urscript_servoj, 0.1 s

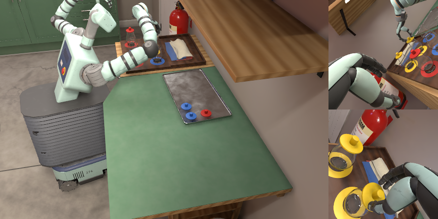R joints 132 39 -60 90 112 -116 103, 599 48 143, 0 0 -100, 97 25 0, 37, tips 13 14 105, 18 64 106, 4 64 105. L joints 145 143 -70 117 163 -89 10, 396 388 221, 34 -25 -91, -73 53 -42, 52, tips 13 -7 105, 18 -71 106, 4 -72 106. Torso joints 29. Base. Camera 3 -1502 943, 30 70 -65, 92 -40 0
servoj([2.3052, 0.6801, -1.0490, 1.5725, 1.9627, -2.0283, 1.7931]) # right
rq_move(137) # right
set_thumb([0.013, 0.014, 0.105]) # right
set_index([0.018, 0.064, 0.106]) # right
set_middle([0.004, 0.064, 0.105]) # right
servoj([2.5285, 2.4899, -1.2194, 2.0468, 2.8399, -1.5511, 0.1689]) # left
rq_move(91) # left
set_thumb([0.013, -0.007, 0.105]) # left
set_index([0.018, -0.071, 0.106]) # left
set_middle([0.004, -0.072, 0.106]) # left
set_torso([0.029])
set_base([0.000, 0.000, 0.0000])

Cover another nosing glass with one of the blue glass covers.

servoj([2.3313, 0.6895, -1.0435, 1.5517, 1.9941, -2.0433, 1.7811]) # right
rq_move(136) # right
set_index([0.018, 0.063, 0.106]) # right
set_index([0.018, -0.072, 0.106]) # left
set_base([0.000, 0.000, 0.0005])
